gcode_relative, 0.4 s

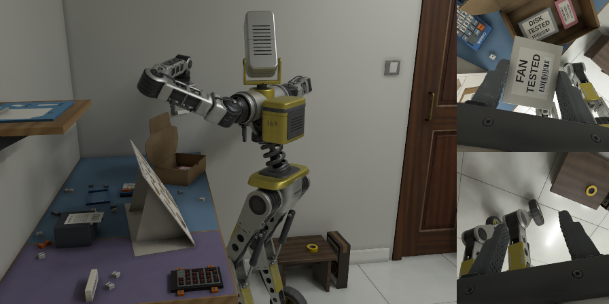R 301 -289 117, 0 0 -100, -17 -99 0, 60. L 342 173 332, 20 -6 -98, -31 -95 0, 55. Base. Camera -909 1450 685, 59 -76 -29, -79 -61 -1

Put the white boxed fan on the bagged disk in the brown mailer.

T2 G91 G1 X0.0 Y0.0 Z0.0 A0.0 B0.0 C0.0 S51.4
M100 (base) 0.0 0.0 9.8
